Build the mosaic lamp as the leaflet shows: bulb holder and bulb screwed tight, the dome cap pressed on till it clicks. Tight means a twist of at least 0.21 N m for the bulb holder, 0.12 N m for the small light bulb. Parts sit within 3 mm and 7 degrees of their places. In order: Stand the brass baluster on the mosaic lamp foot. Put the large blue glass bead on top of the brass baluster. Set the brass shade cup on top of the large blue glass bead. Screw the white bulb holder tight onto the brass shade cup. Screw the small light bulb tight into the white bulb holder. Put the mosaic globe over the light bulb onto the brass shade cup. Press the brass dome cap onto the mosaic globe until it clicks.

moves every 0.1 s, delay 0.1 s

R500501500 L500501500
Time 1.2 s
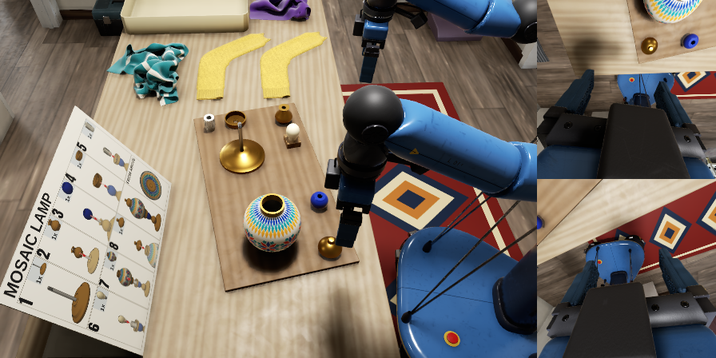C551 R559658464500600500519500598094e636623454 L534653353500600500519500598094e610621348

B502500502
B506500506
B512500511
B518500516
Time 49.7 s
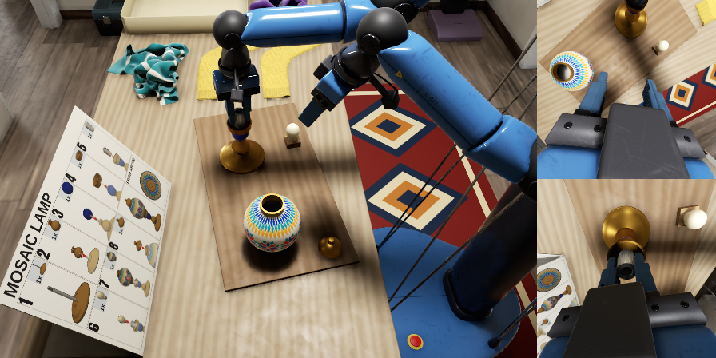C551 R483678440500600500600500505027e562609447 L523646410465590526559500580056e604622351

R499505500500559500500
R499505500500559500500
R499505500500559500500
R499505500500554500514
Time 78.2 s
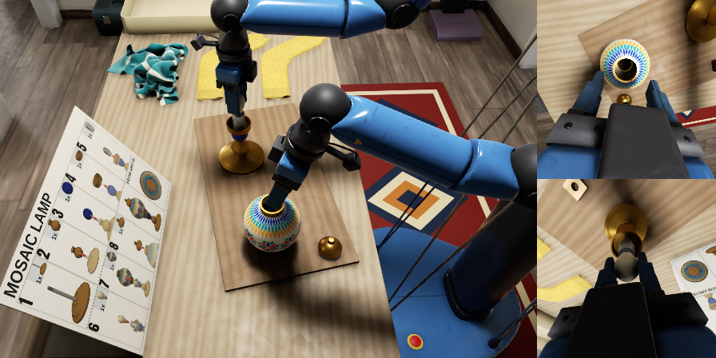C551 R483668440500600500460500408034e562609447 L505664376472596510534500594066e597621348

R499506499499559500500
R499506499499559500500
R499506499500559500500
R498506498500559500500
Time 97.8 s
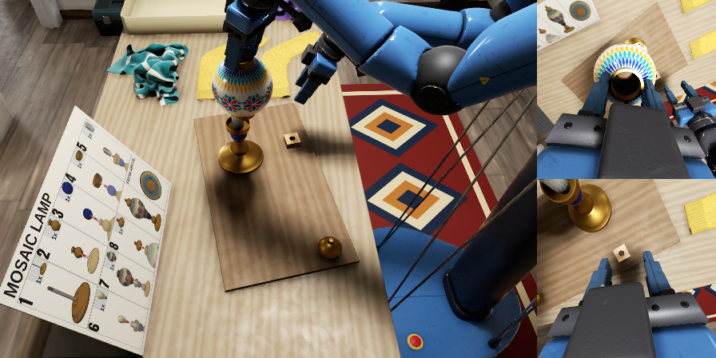C551 R520674459457590504509500600050e625622450 L486623427476596516555500583050e564601376

L489503537500505501500
L493513525
L497515513501501500500
L499511503
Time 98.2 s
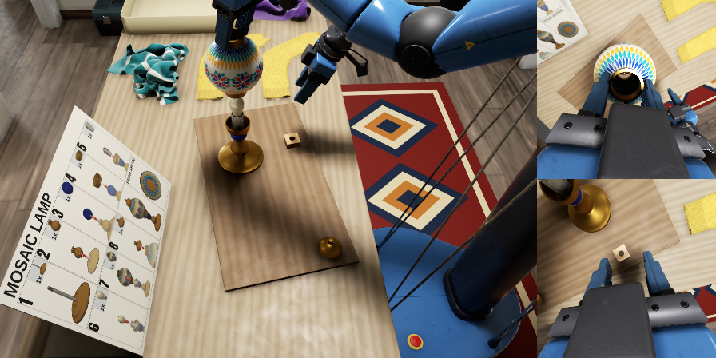C551 R520674459457590504509500600050e625622450 L482624440477596518560500580050e558591384

L500505499
hold
hold
L501509499
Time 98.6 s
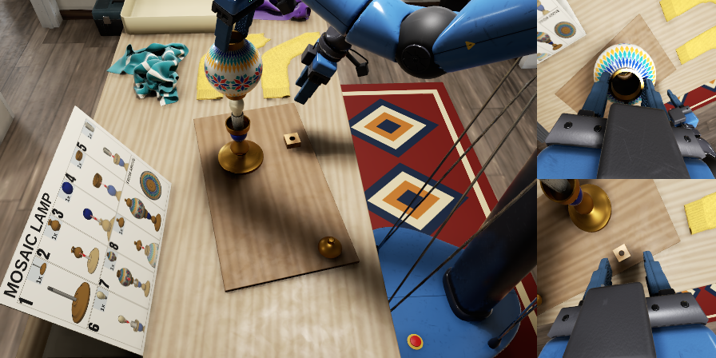C551 R520674459457590504509500600050e625622450 L482625440477596518560500580050e558591384

L501514498
L501518498
L500521499
L501527499
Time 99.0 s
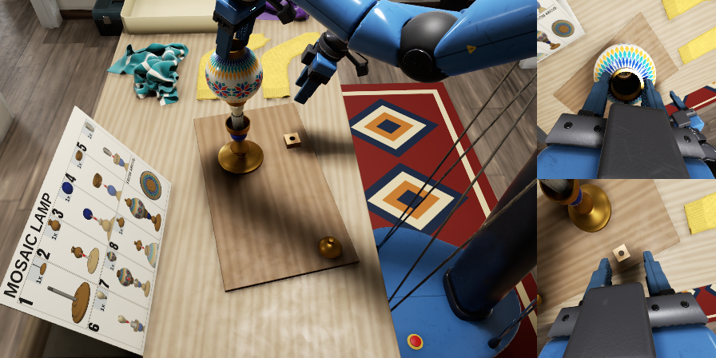C551 R520674459457590504509500600050e625622450 L482630440477596518560500580050e559592383

L501532499
L501533500
L501530500
L501524500
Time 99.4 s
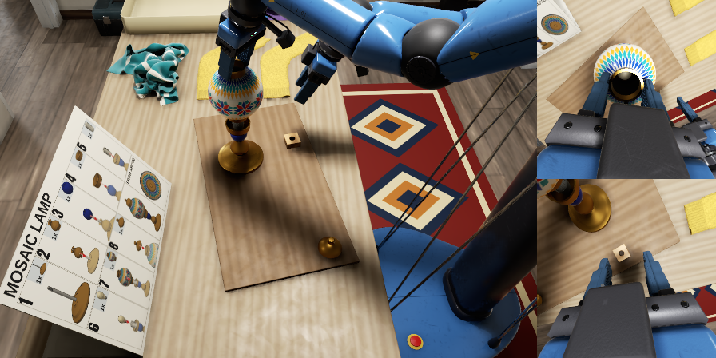C551 R520674459457590504509500600050e625622450 L482643440477596518560500580050e560594382

L500517499
L500513499
L501512500
L501508500
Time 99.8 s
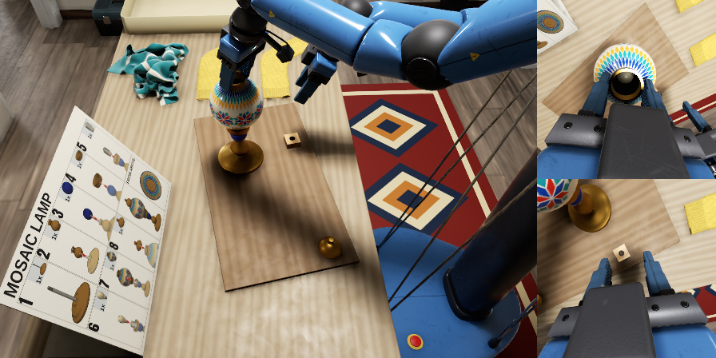C551 R520674459457590504509500600050e625622450 L482650440477596518560500580050e560594382

hold
hold
L500505500500500500516
hold
hold
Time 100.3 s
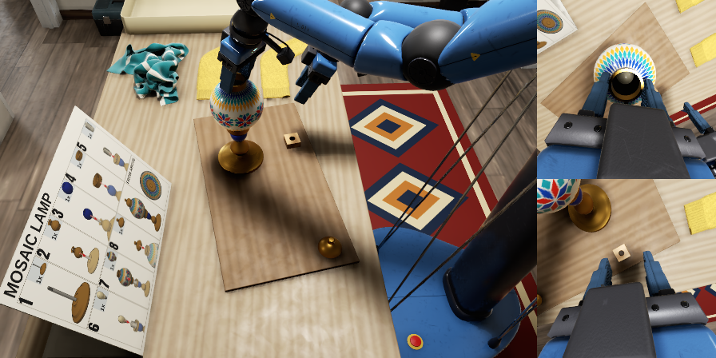C551 R520674459457590504509500600050e625622450 L482650440476595518560500580050e561594382

hold
hold
hold
hold
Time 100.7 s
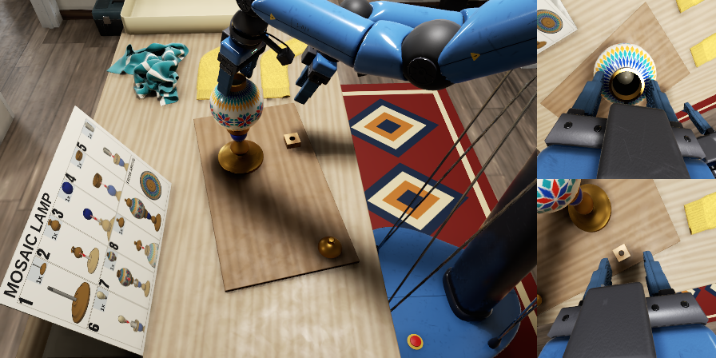C551 R520674459457590504509500600050e625622450 L482651440476595518560500580066e561594382

hold
L503492497
L506484493499500500495
L514496481499498499500
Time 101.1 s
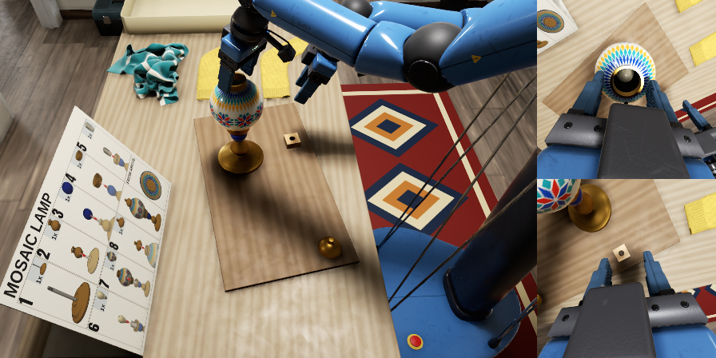C551 R520674459457590504509500600050e625622450 L483646438476596518560500580066e562596381

L524514469499496498491
L528524463499495498500
L529528463499495498493
L529530463499495497500
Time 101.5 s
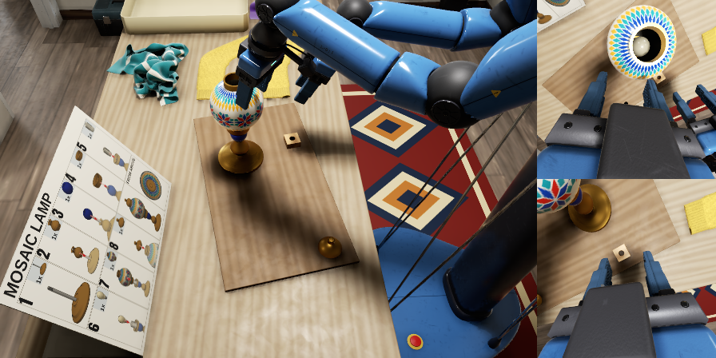C551 R520674459457590504509500600050e625622450 L495653424478596515555500584054e573609371

L528529463498495497496
L528529463498496498500
L528530464499496498496
L528530464499495498500
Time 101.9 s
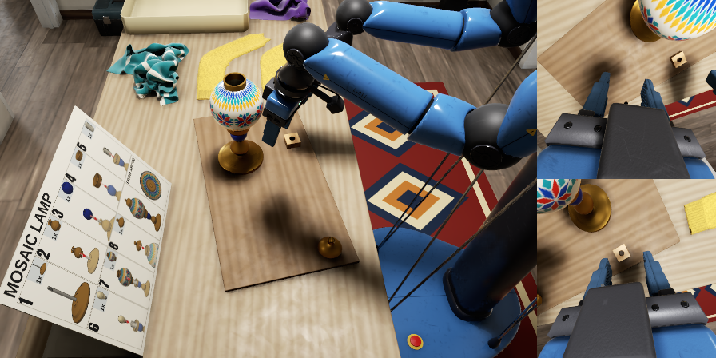C551 R520674459457590504509500600050e625622450 L507664407480597512549499587046e587617359

L528529463499495498496
L529529463498496498500
L529529464498496498496
L528529463499495498500
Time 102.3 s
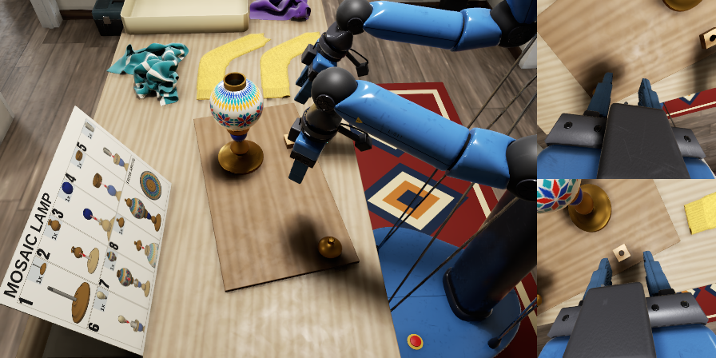C551 R520674459457590504509500600050e625622450 L519674393482598509543500590038e598621352

L528529463499495498496
L527528465499496498500
L525526468499496498500
L520522474499496498500
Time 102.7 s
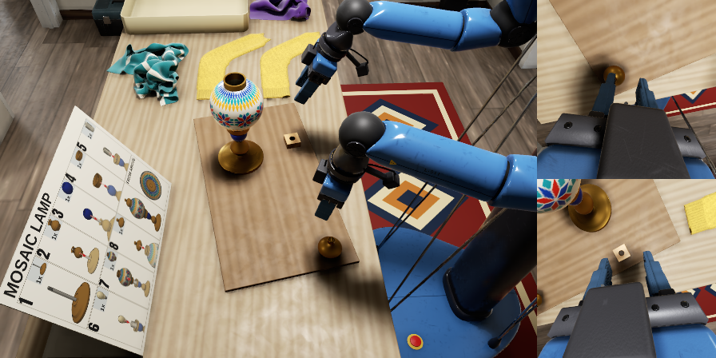C551 R520674459457590504509500600050e625622450 L531685377485599507537499593034e612623344

L514516482
L507510491499499500500
L502506498499499500503
hold
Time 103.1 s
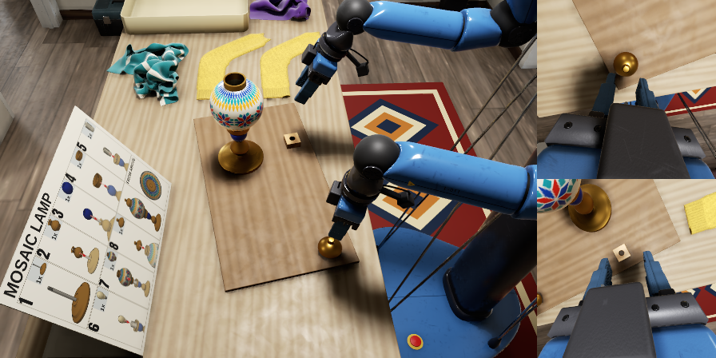C551 R520674459457590504509500600050e625622450 L536690371486599505534500594034e619623341

hold
L500504500500500500495
hold
hold
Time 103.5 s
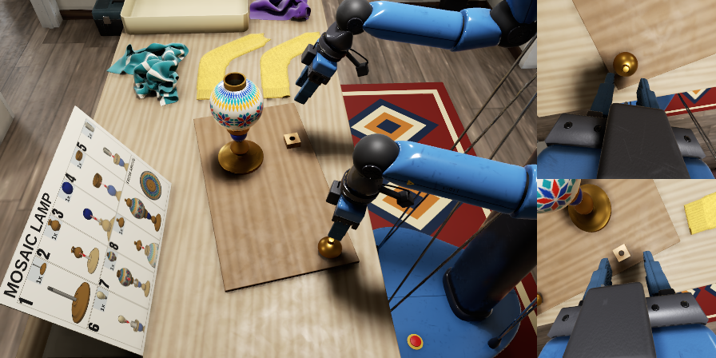C551 R520674459457590504509500600050e625622450 L536690371486599505533500594037e619623341

L499514500
L497524500
L497529500
L497530501
